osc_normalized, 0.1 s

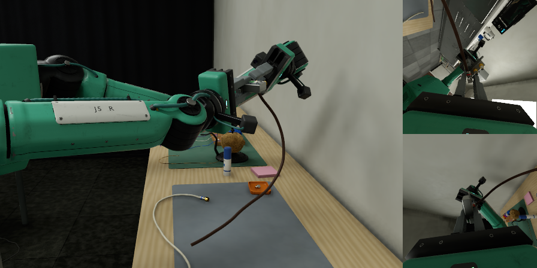R 588 368 346, -5 98 18, 0 18 -98, 16. L 579 409 355, 7 -98 -17, 59 -9 80, 17. Camera 991 -253 441, -62 74 -26, 77 64 0

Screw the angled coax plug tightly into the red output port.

[0.000, 0.000, 0.000, 0.000, 0.000, 0.000, 1.00, 0.003, 0.001, -0.002, -0.025, 0.324, 0.058, 0.69]
